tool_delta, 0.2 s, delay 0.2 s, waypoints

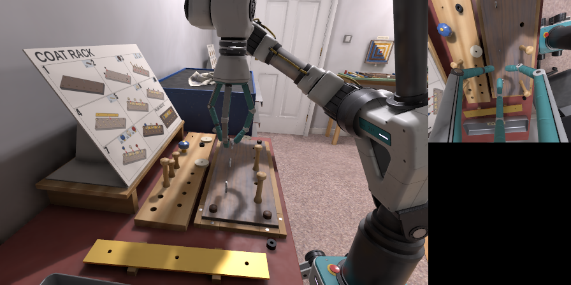R 43 236 525, 1 100 0, 73 -1 -69, 30, tips 0 -22 200, 19 11 200, -19 11 200. Base. Camera 362, 1 42 91, 100 -3 0

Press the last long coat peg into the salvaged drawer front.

R383438498501499501499t500500500i500500500m500500500 B500500500
